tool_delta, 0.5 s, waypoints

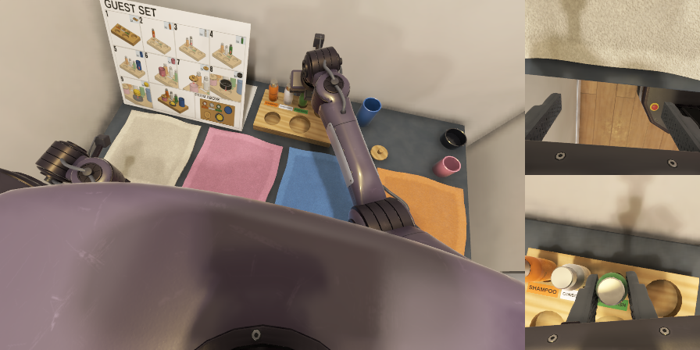R 132 591 515, 1 90 43, 100 0 -2, 29. L -387 635 201, 0 100 0, 97 0 -24, 110. Base. Head 14 68. Camera 1477, 0 93 37, 100 0 0

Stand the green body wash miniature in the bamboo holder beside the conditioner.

R496501509500500500495 L500500500 B500500500
